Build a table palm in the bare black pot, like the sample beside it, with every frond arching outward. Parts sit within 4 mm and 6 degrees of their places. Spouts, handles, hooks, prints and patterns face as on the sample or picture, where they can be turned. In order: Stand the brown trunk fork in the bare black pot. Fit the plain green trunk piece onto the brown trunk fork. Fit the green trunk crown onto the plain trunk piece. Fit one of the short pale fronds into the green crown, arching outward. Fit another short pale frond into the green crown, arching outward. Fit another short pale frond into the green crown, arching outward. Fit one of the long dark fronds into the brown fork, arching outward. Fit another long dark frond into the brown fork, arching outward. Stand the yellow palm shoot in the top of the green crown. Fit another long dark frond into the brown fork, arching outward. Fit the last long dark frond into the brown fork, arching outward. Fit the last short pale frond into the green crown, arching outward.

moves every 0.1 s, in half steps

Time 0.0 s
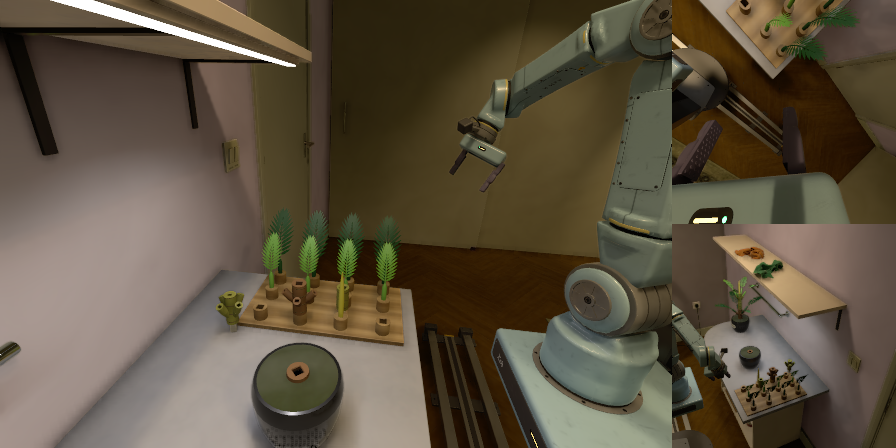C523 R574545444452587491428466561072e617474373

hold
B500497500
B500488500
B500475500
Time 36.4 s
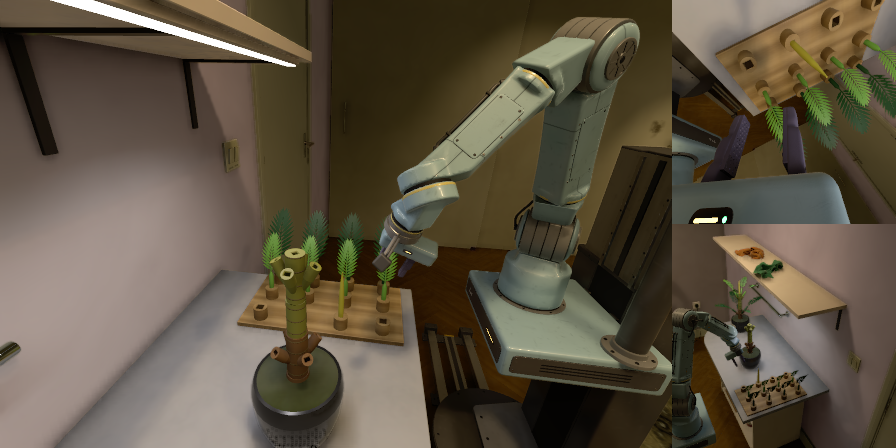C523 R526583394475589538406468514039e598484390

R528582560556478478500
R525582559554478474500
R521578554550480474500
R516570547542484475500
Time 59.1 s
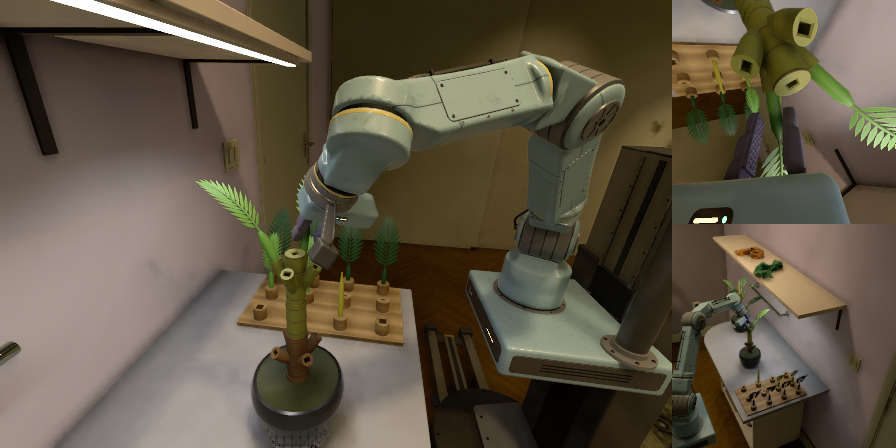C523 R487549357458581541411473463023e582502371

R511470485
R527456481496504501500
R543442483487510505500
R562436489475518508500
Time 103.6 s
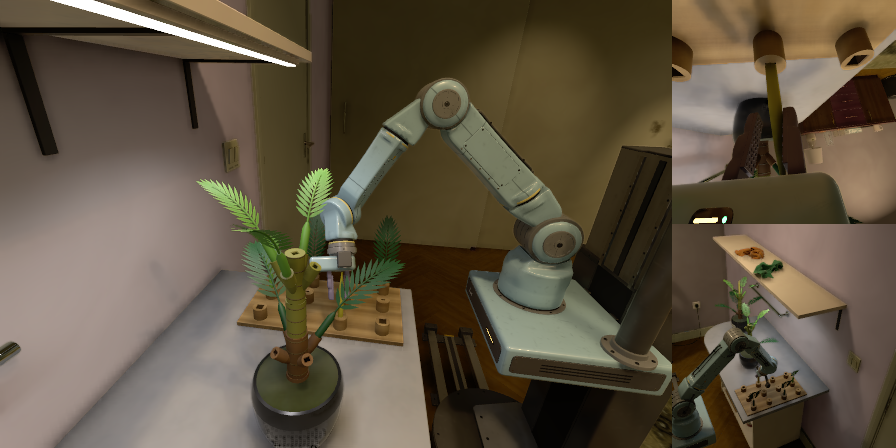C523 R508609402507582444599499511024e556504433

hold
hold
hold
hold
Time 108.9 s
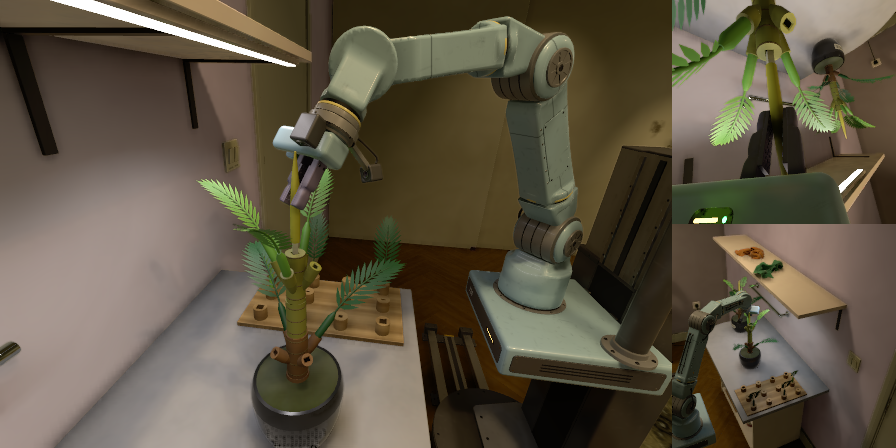C523 R488533345459581459571500430012e582488400

hold
R497520499
hold
R497522499
R497530499
R497538499
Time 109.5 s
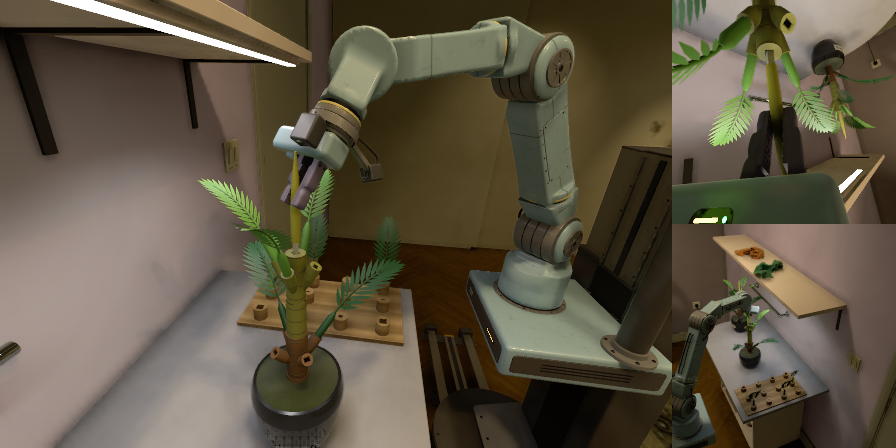C523 R488533345459582459571500430012e582488400

R497548499
R497556497
hold
R496538495
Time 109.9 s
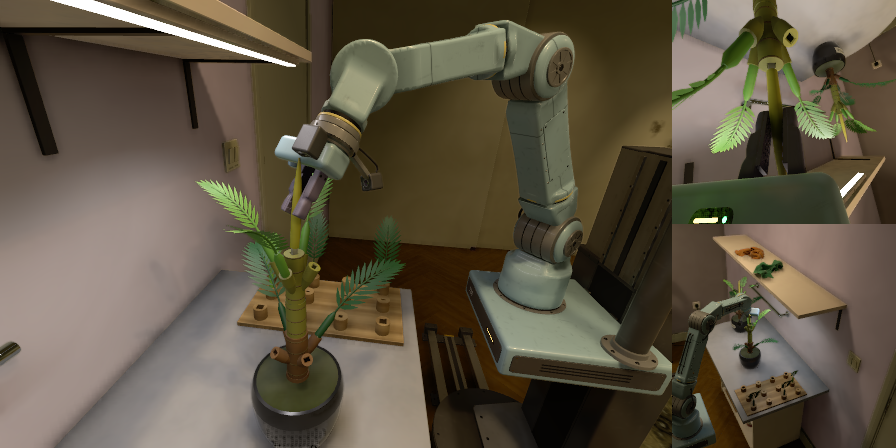C523 R488537345460582459571500430013e582488400

R497524497500500496500
hold
R499514498
R499508498500500500500
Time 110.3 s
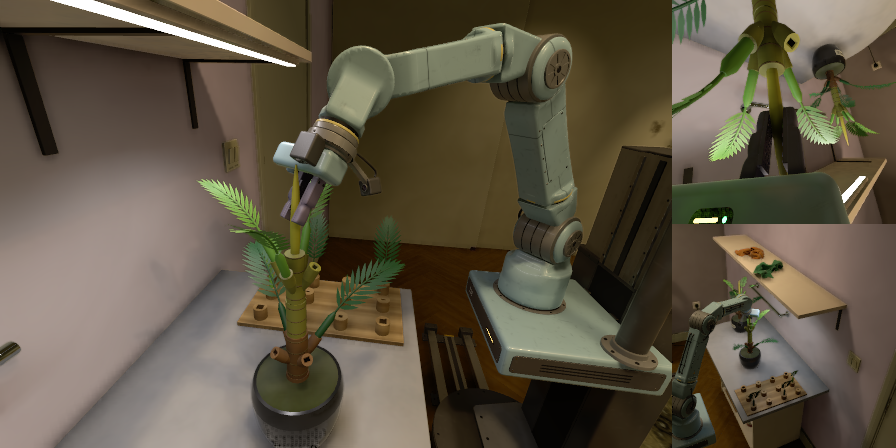C523 R488539345460582459571499430012e581488400

R499502498501500502500
R499500496
hold
hold
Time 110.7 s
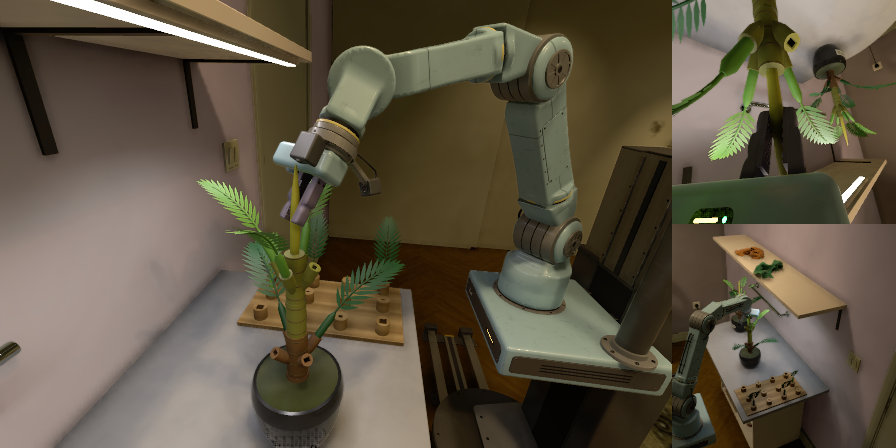C523 R487539344460582460571500430012e581488400

hold
R500500500500498500511
hold
R500500500500500500500
hold
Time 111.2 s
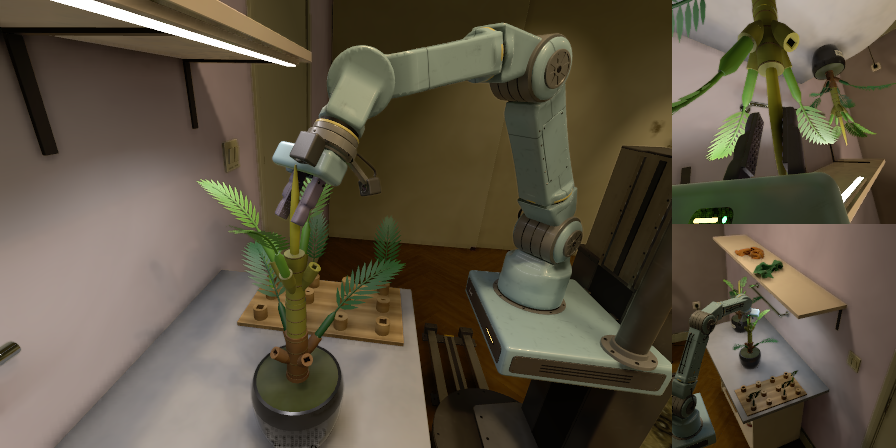C523 R487539344460582460572500430023e581488400

R503496501
R507492502
R515482505
R520470512
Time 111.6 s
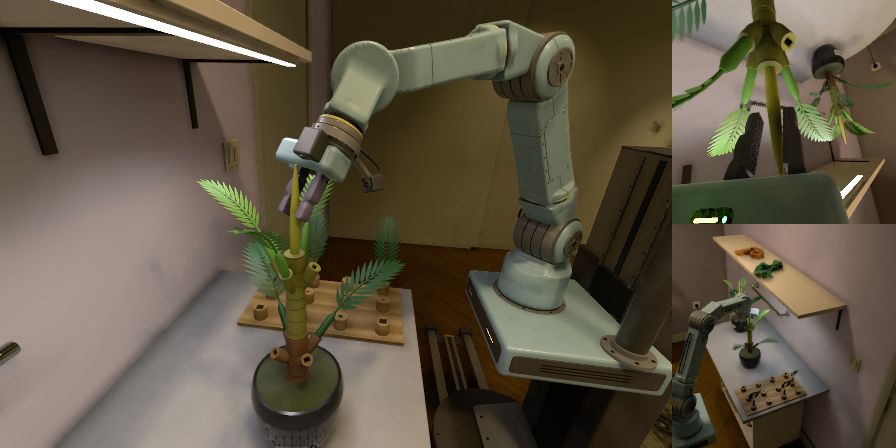C523 R489537345460582460571500430023e583487401

R530456527503500497500
R544450541508502493500
R558448555513504489500
R568452564518506485500
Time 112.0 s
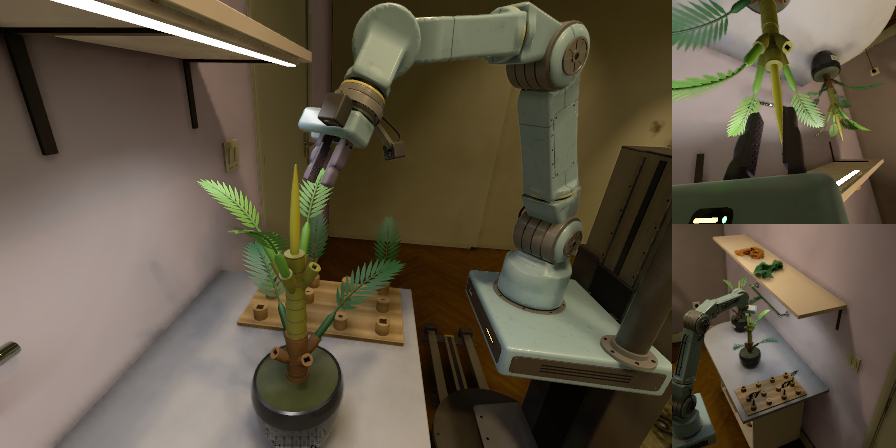C523 R498526353463586464570501429023e591482405

R574462574521506477500
R576478580523506472500
R568504585521508466500
R554538584519510460500
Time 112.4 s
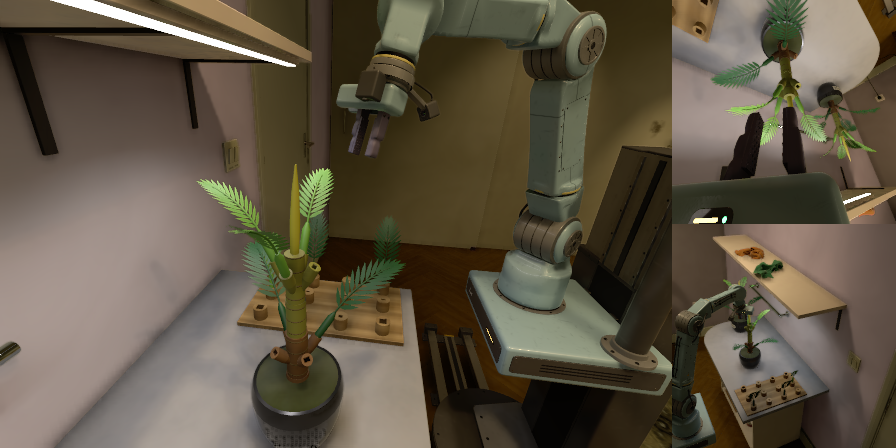C523 R514521370479596480566498425023e600478410

R534568575516510457500
R515590561512510459500
R503600551507508463500
R498602544503508464500
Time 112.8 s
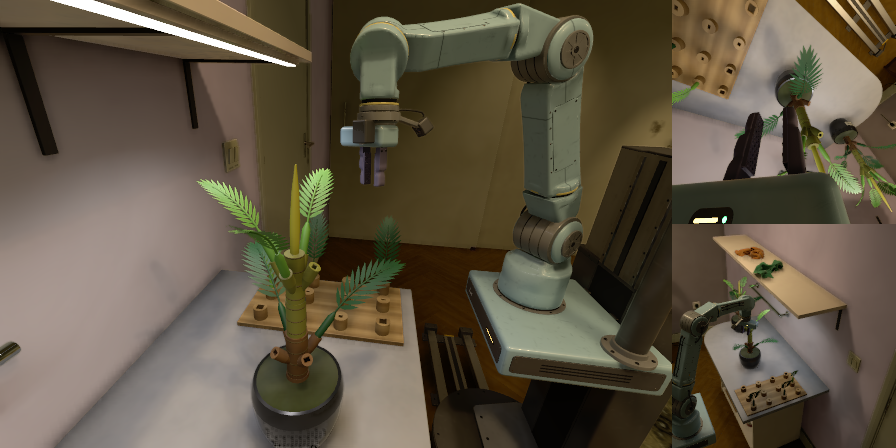C523 R518539384507599488559486420023e593480411

R495602543503508464500
R494600539504508466500e430534486
R494598541504510466500e428540487
R494596541504508466500
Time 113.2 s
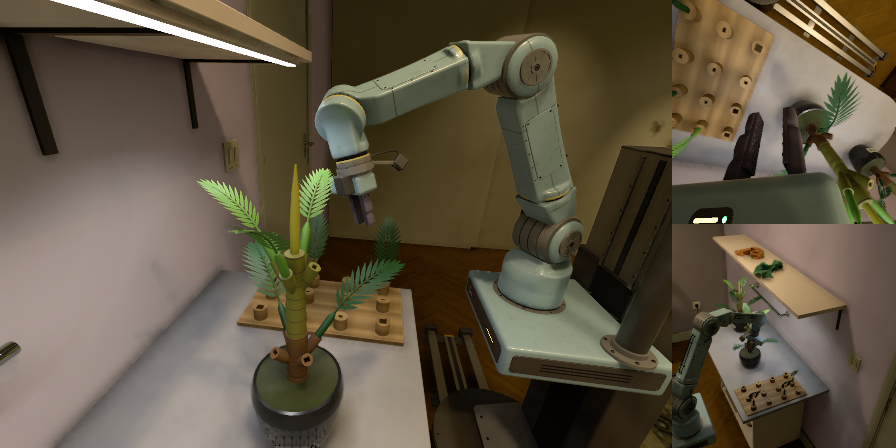C523 R517560392531594489548474416023e578488409

R497598546508506465500
R499598548512504465500
R507592551516500464500
R512590558521496462500
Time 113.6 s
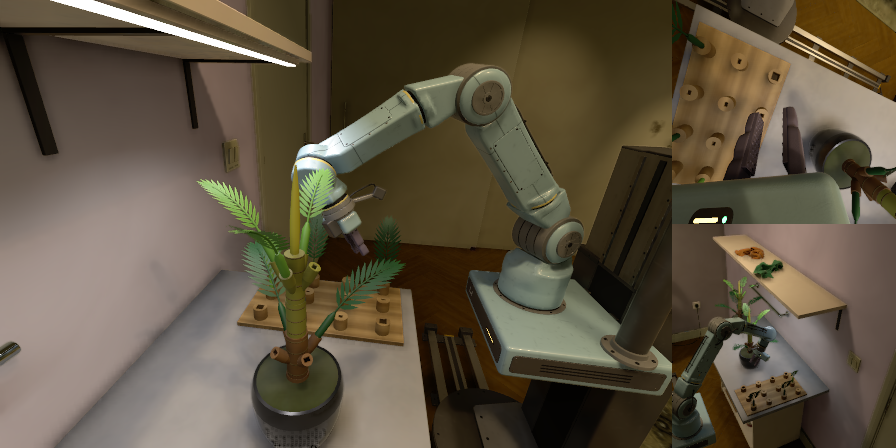C523 R518581403555583495538470412023e561500409

R516586563529492459500
R521578565537486458500
R527572569542482458500
R529562568542478460500e454580464
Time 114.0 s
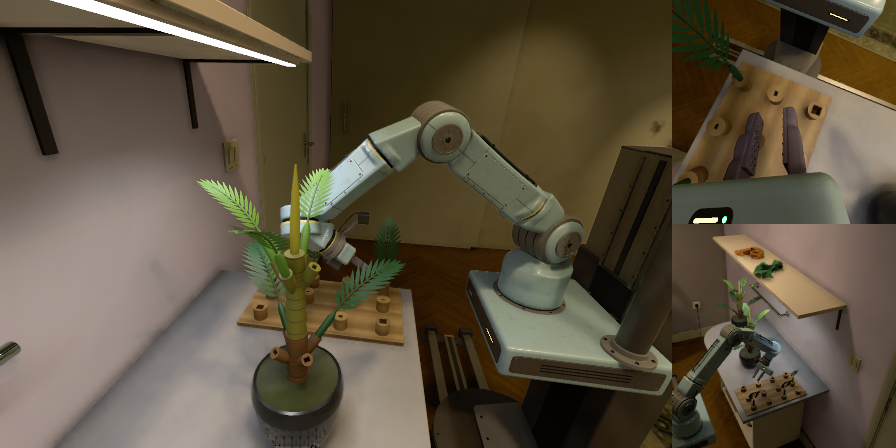C523 R522598417577560520538481409023e547517406

R529550564541476462500
R526544556538476466500
R521534548532480472500
R516524535524486480500
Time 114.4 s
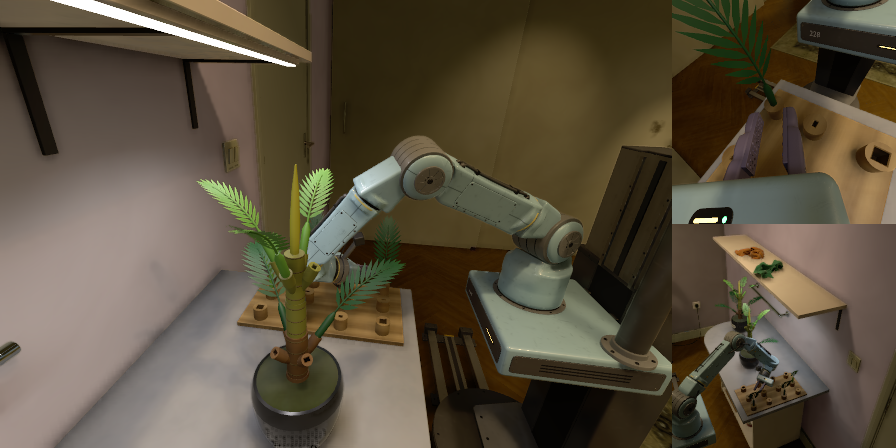C523 R527608429584530545549495413023e540533399

R510514520515492488500
R504506509
R501502502
R500500500500498500500
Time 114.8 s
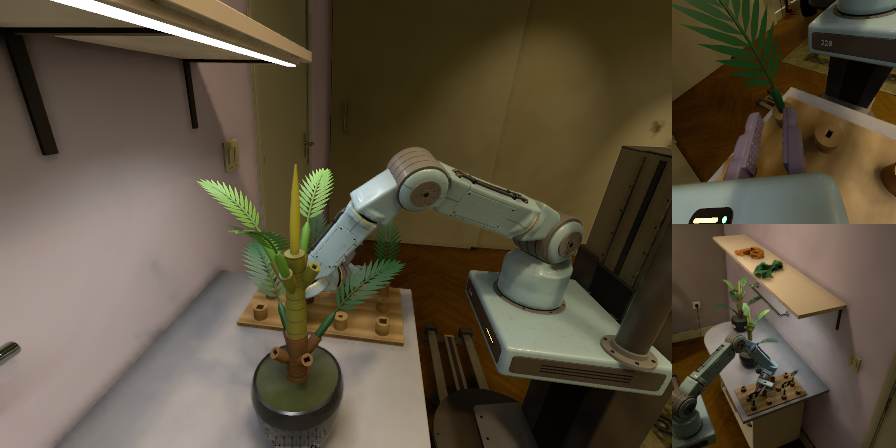C523 R529610432584523550552498414023e538536397

hold
hold
R511506506
R523512515
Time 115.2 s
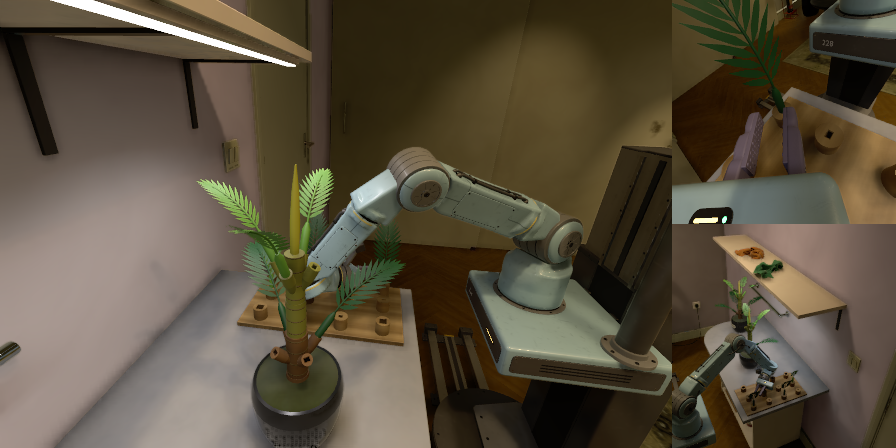C523 R530610433583523551553498415023e539536397

R532516522
R535518523
R531516520
R524514517
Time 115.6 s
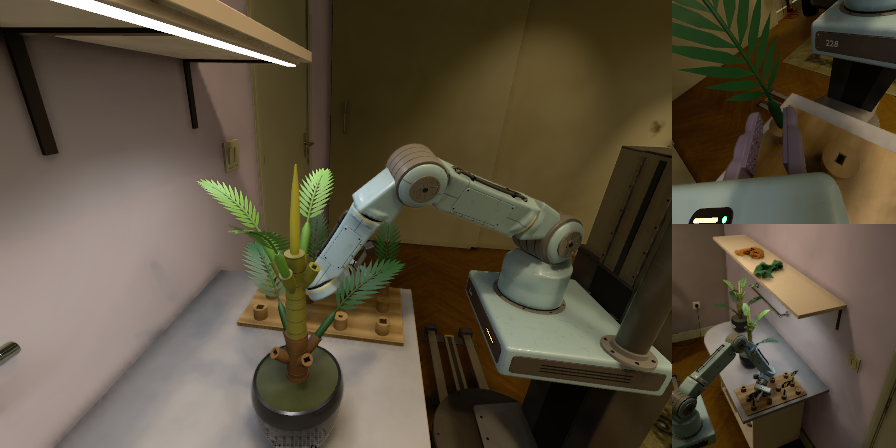C523 R537614437583522551553498415023e538535399

R517510515
R511508511
R505504507
hold
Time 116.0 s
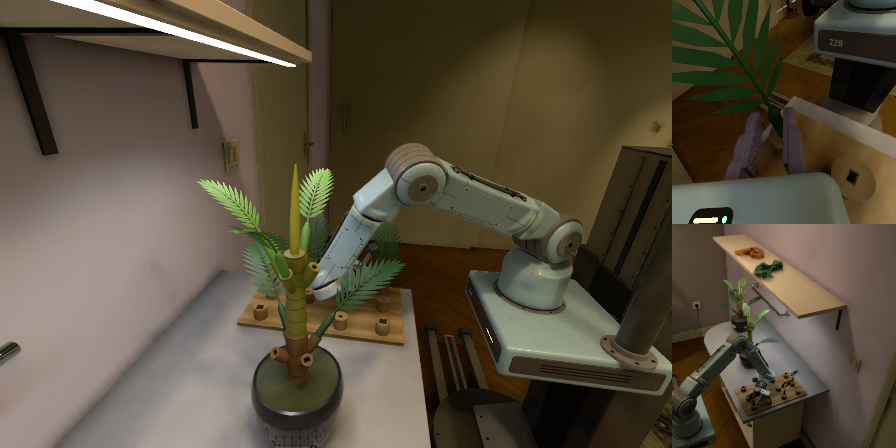C523 R539615440583522551553498415023e538535401

hold
hold
R499500498500500500477
hold
R500500500
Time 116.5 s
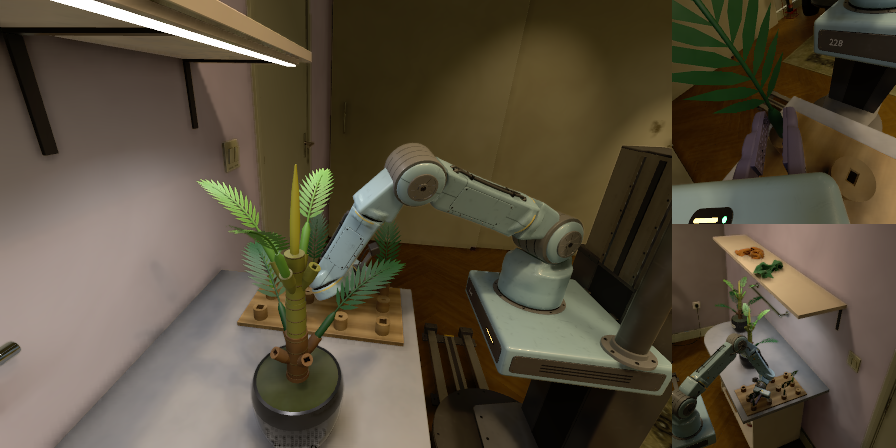C523 R539615440583523551553498415012e538535401

hold
hold
hold
R500492500
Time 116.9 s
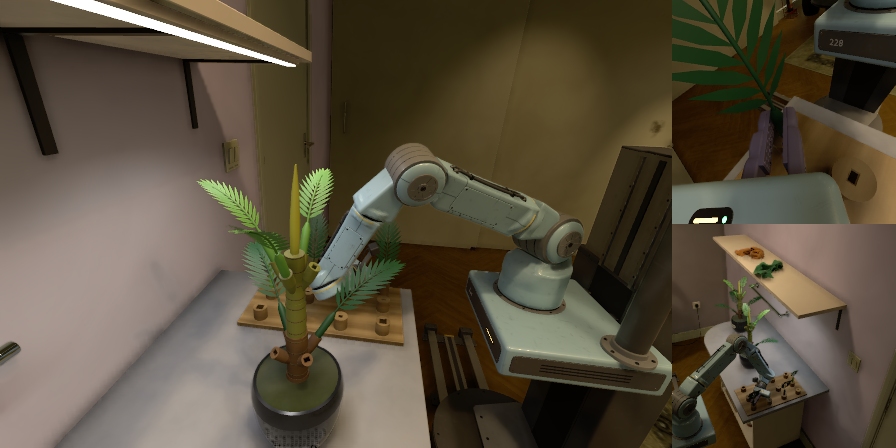C523 R539615440583523551553498415011e538535401

R500476500
R503458501499500498500
R504446500497498497500
R517432500490494491500
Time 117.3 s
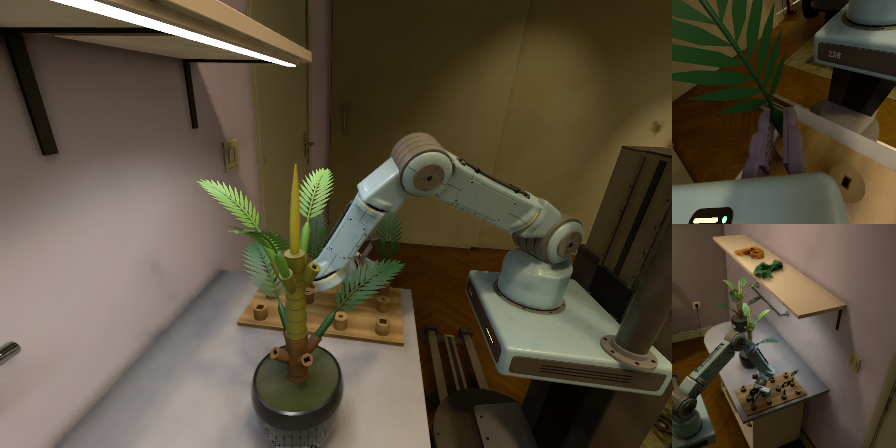C523 R540607440583522551553496415011e541529401

R535418497480486482500
R550408496471478475500
R555404493468476472500
R557404491467474470500
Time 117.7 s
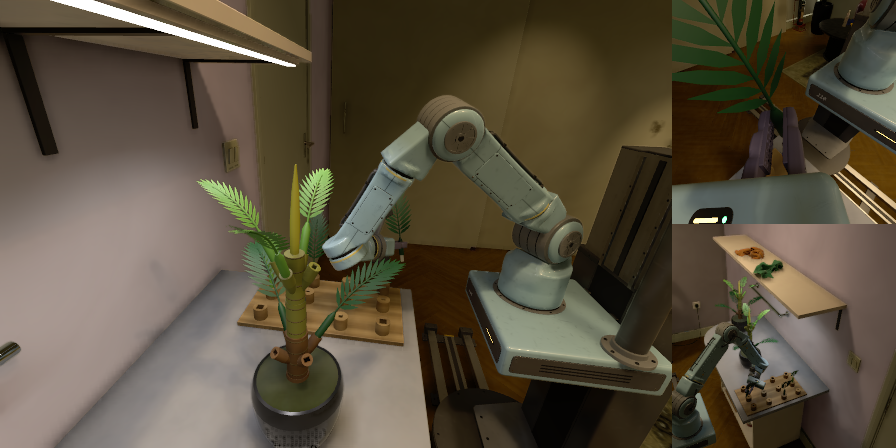C523 R549588439579520558561471427011e553510401

R554406485467472470500
R551408471465470471500
R545412457466466473500
R534422437466462474500
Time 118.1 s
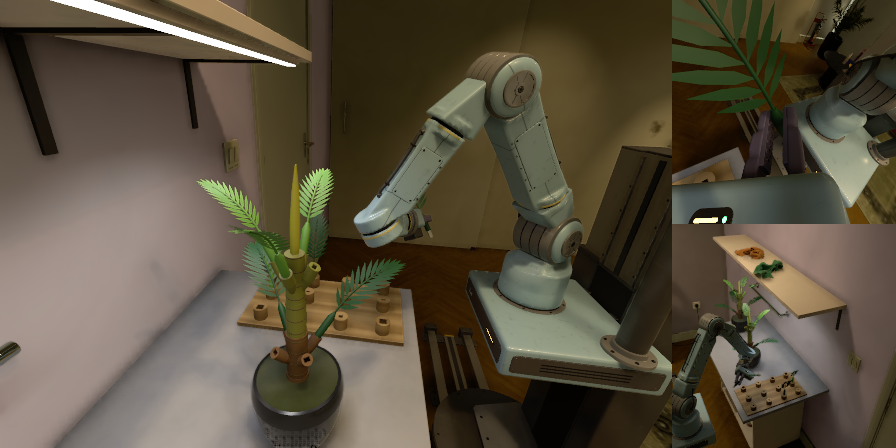C523 R560568433568521570566442453011e574492401

R523438420469460476500
R509456408473462480500
R499470399476462488500
R490484392480464493500
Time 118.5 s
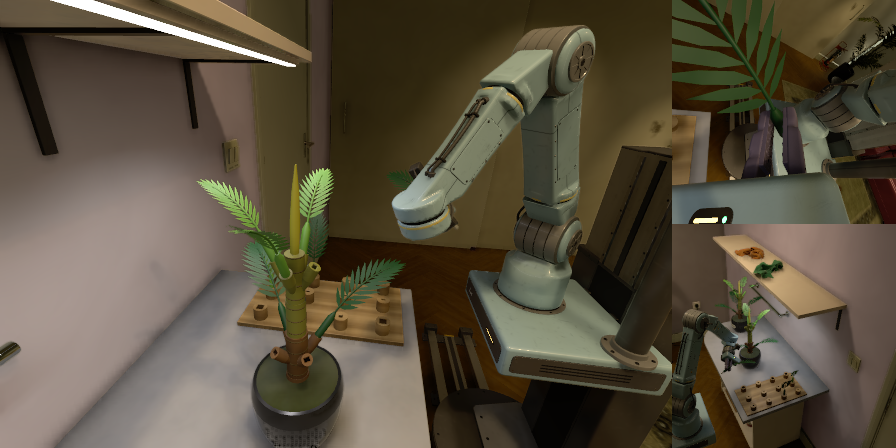C523 R563558414548529583566426488011e589485397

R483494391483466496500
R477502391484468498500
R476504389483468500500
R475504387483468500500
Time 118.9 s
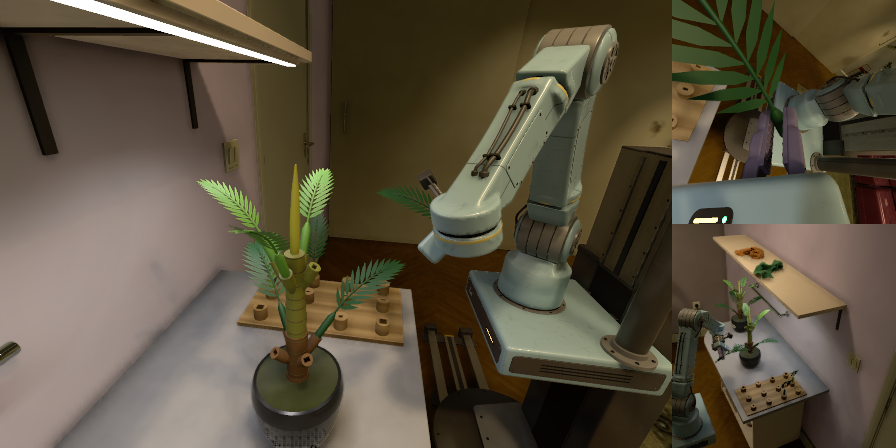C523 R559557390527539588564425514011e592487389

R476504389485468500500
R476504389485468500500
R476504389485468500500
R474504390483468500500
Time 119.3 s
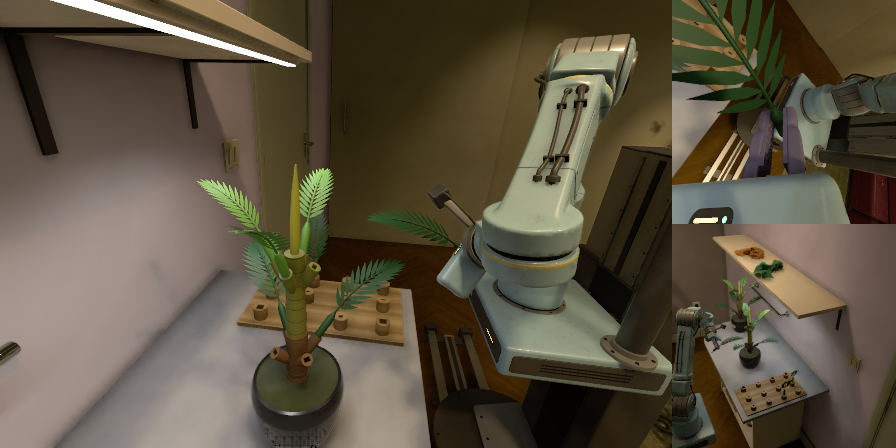C523 R554558366506549587557427537011e592492379

R471506389483468500500
R464508392485466500500
R454512393486466501500
R440516401484466504500
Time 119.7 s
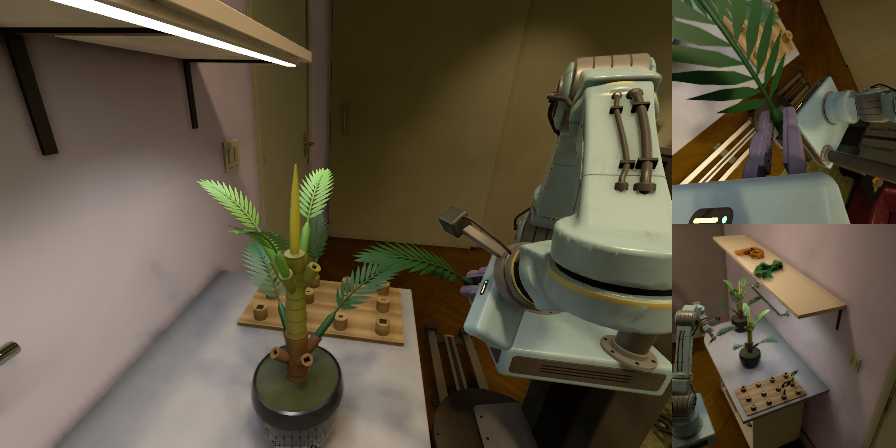C523 R547559342485559579545433559011e591499368

R423520414484466504500
R408526431487466505500
R395532451490470508500
R387536474493474509500
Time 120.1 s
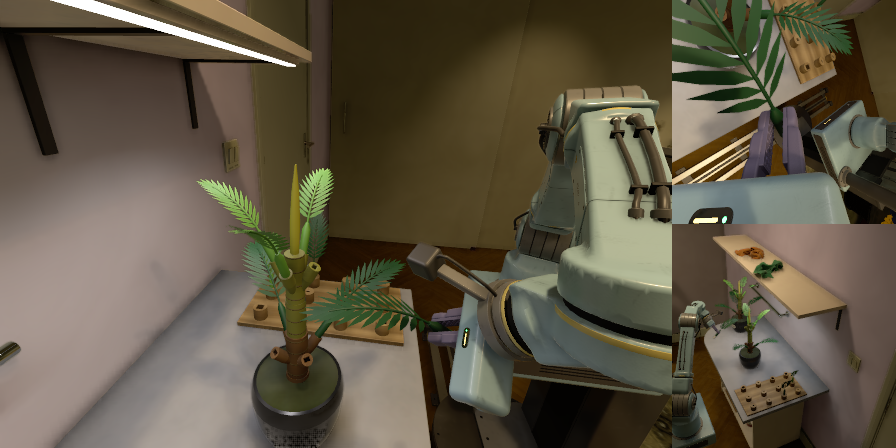C523 R529564326465565567531440574011e584509361

R384536494495478510500
R383536507495482510500
R386536517497484510500
R387536523497486510500
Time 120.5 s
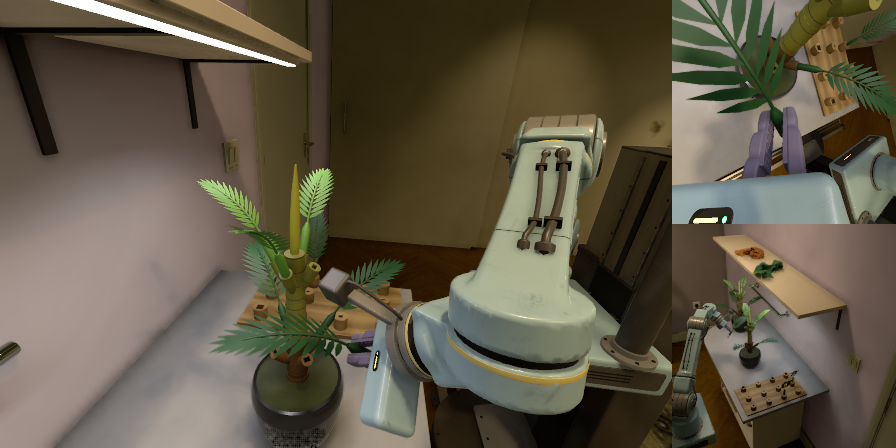C523 R505571326452564560523444579011e574518361

R387536525498488511500
R385538526498488511500e442548516
R387538525498486511500e438552518
R390536526499488509500
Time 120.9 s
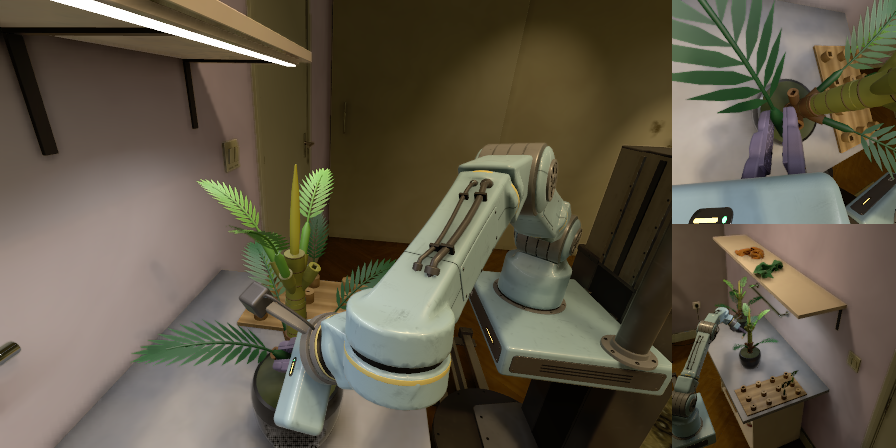C523 R481578330442561554520446582011e562528363

R397534523499488509500
R412530522499490509500
R436520517498492507500
R459512512
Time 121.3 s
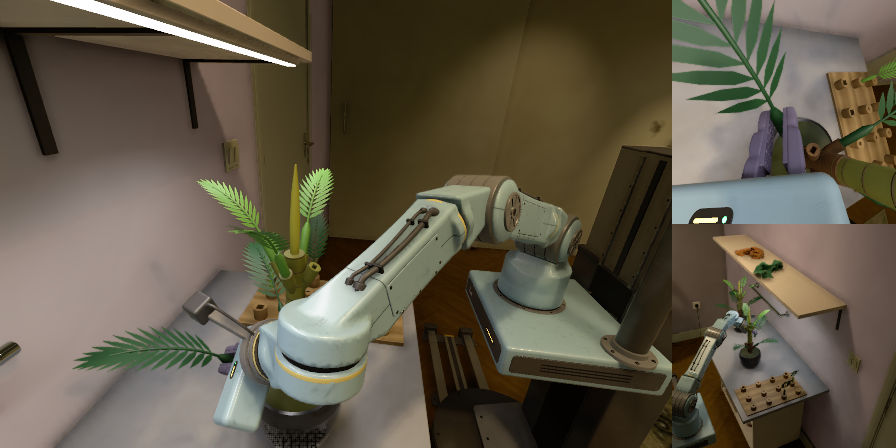C523 R464584334435558549516448584011e554540365

R483506507
R495502504
hold
hold
hold
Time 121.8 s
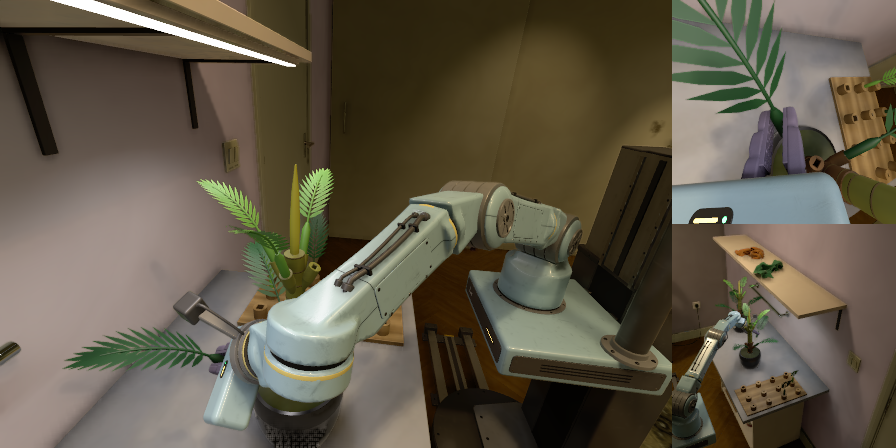C523 R462585334434558548516448584011e553541365

R512492508
R525482514
R533470519
R536476520498500501500
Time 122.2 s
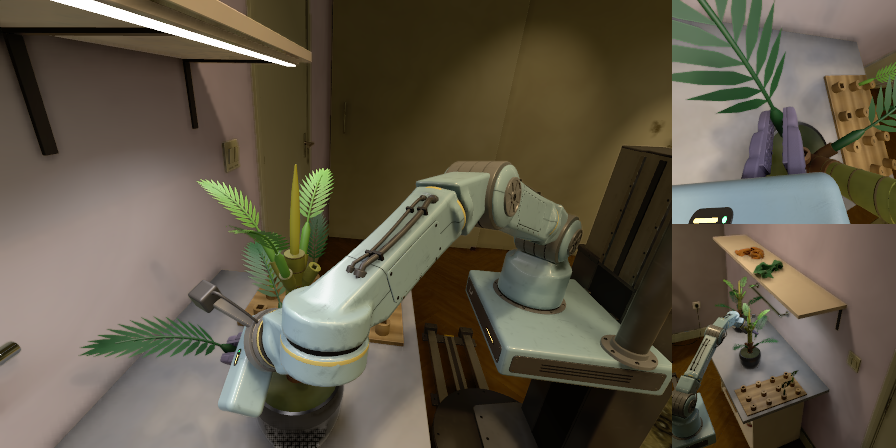C523 R466582337434558548516448584011e556532368

R531490518
R521506511
R511514506
R509512505
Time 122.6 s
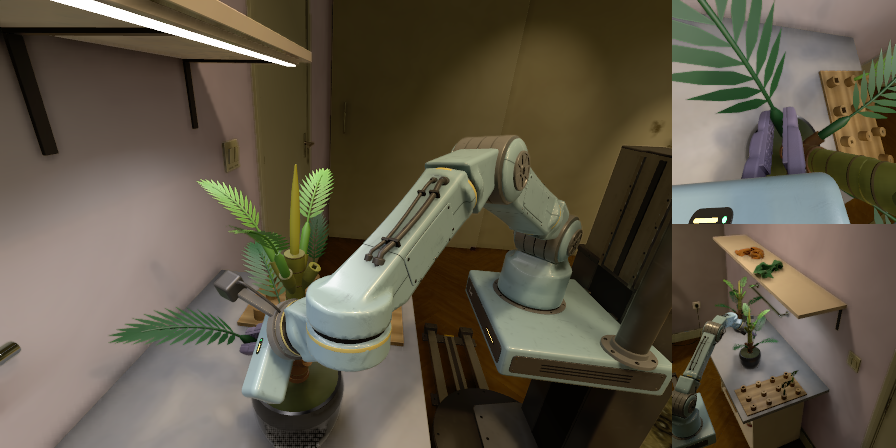C523 R471582340434558548516449584011e558525371

R508508503
R508510503
hold
hold
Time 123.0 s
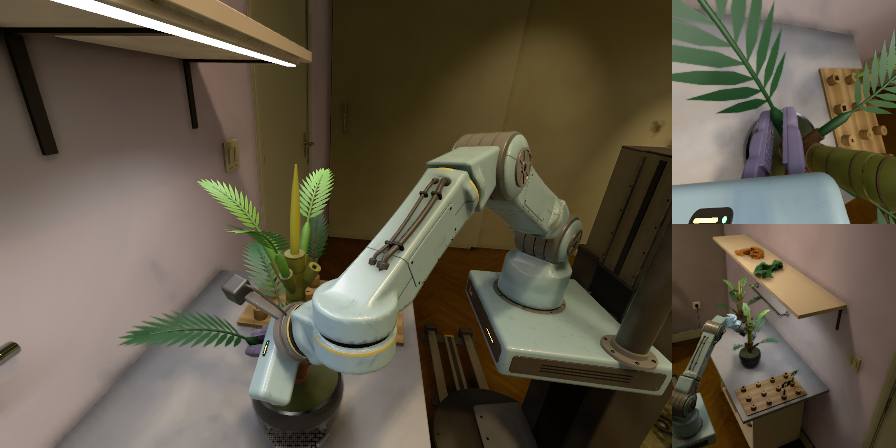C523 R472583341434558548516449584011e559524371

hold
R505508502499500498500
R509512505
R511514506
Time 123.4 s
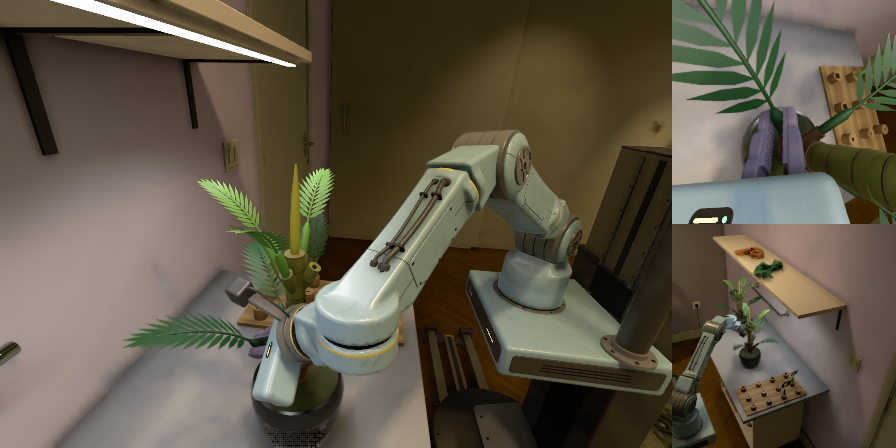C523 R473585341434558548516449585011e559523372

R509514507
R506508504
hold
hold
R500504500
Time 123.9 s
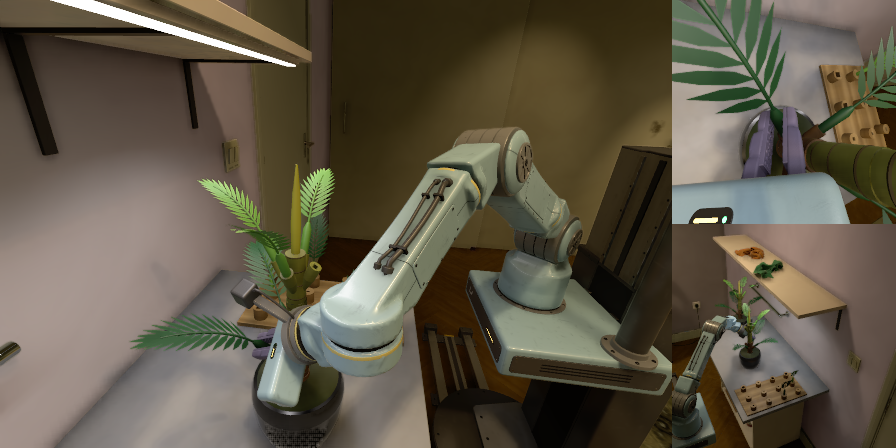C523 R474585342434558547516449585011e559523372

R500502500
R500500500500500500500
R500500500498500501500
hold
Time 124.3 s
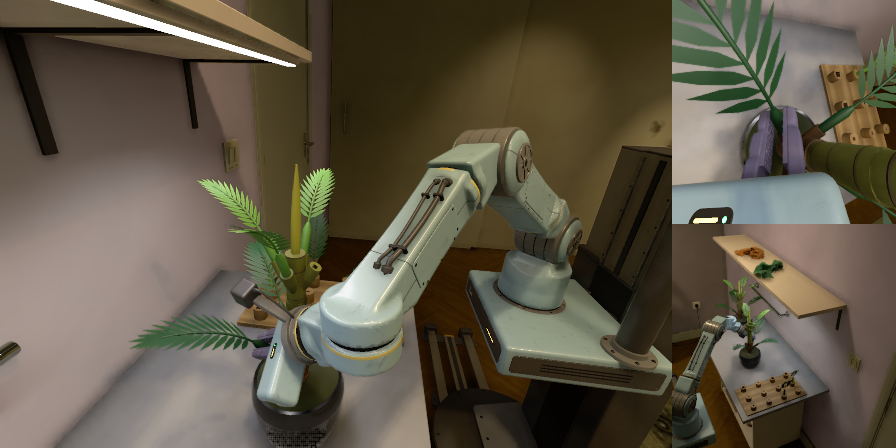C523 R474585342434558547516449585011e559523372

hold
R500500500500500500512
hold
hold
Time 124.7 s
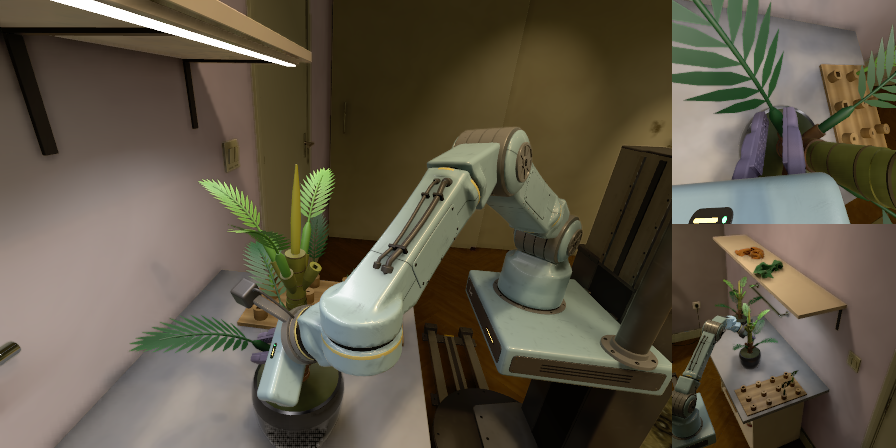C523 R474585342434558547516449585022e559523372

hold
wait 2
R502498499
R506492498
R512480493
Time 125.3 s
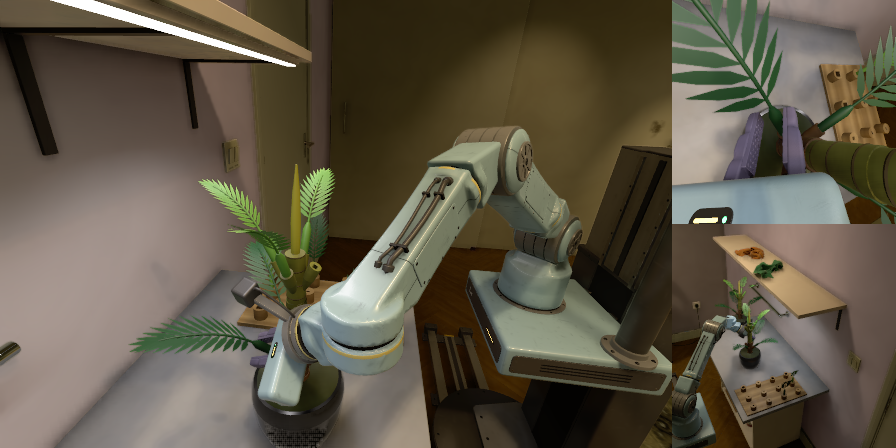C523 R475585342434558547516449585023e559522372

R521470483
R536468471502498499500
R555472459506492500500e530476488
R574486452512484497500
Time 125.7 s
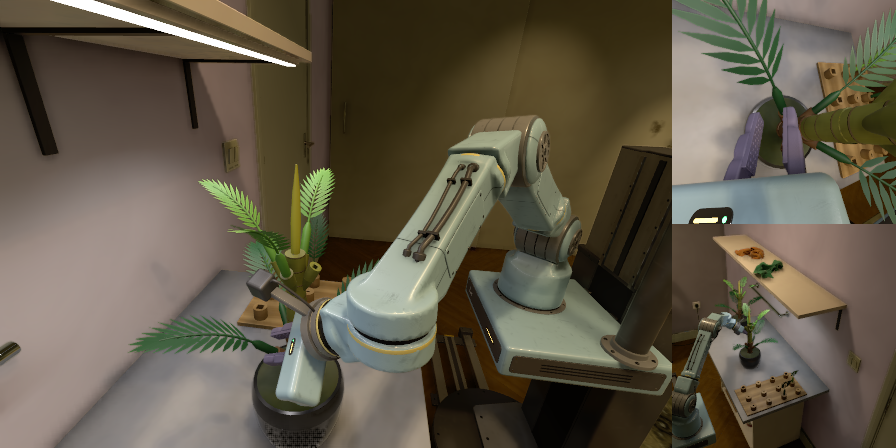C523 R482578336433558547514448584023e564518370

R587504447516478496500
R590514445518476497500
R595518448520476496500
R600518459516480496500
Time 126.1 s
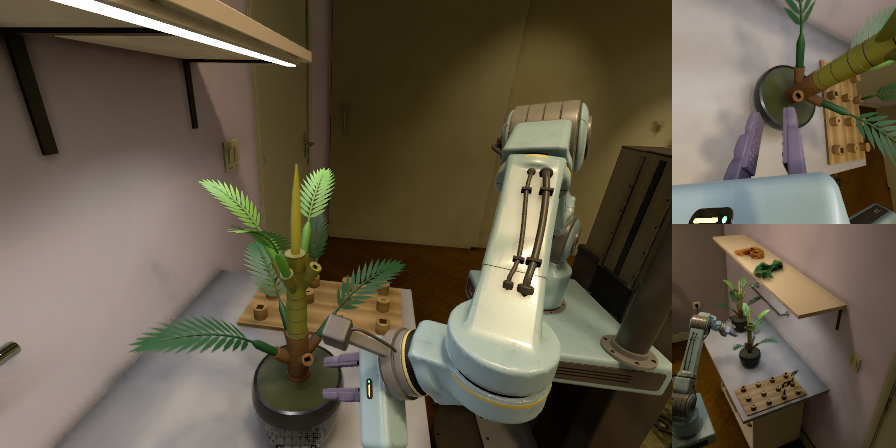C523 R502580324427554542498437578023e575513365

R603518477510486494500
R603518505504498494500e535474501
R599518534498512494500
R587516563489526494500
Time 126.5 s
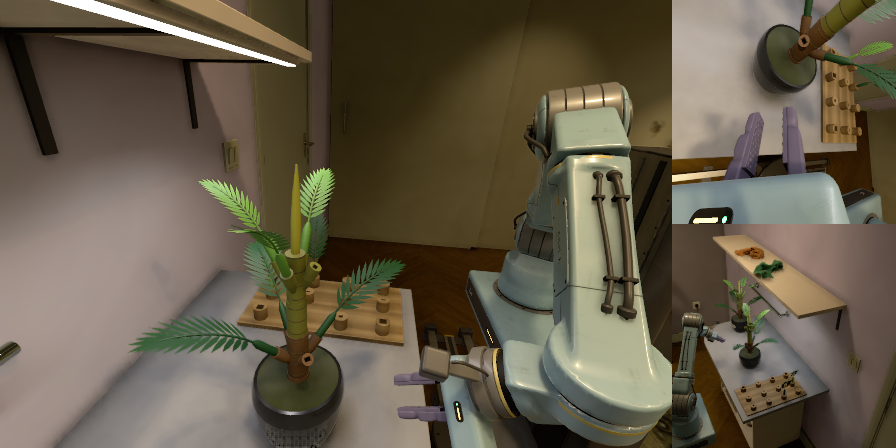C523 R524584325427555542493434575023e583507364

R570512586481536495500
R553510602477542496500
R543508610475546497500
R539506609474548495500
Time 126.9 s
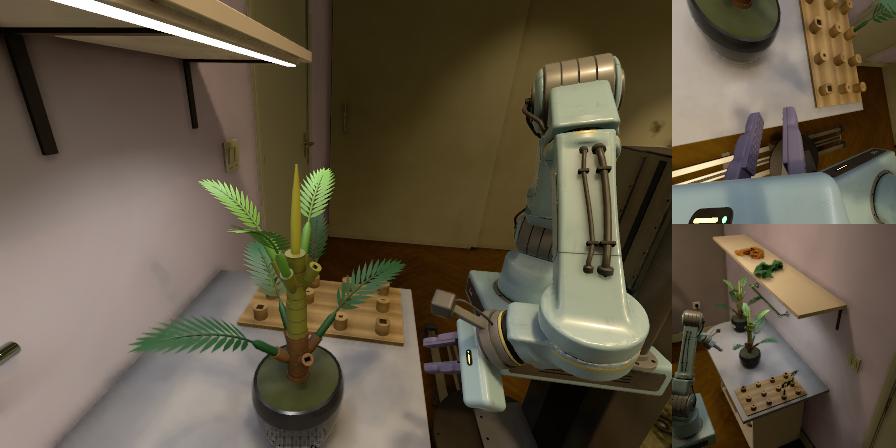C523 R537586345442564551514447583023e585498375

R536506608473550496500
R537506610473550498500
R535506606475548497500
R535506606473548498500
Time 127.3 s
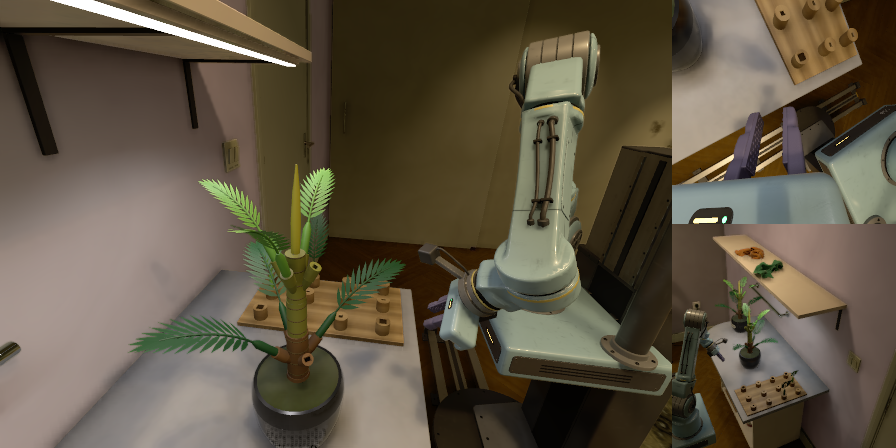C523 R545588368463575554543462582023e586489391

R533508607473548496500
R529508607473548496500
R522512605473548496500
R514516606471550496500
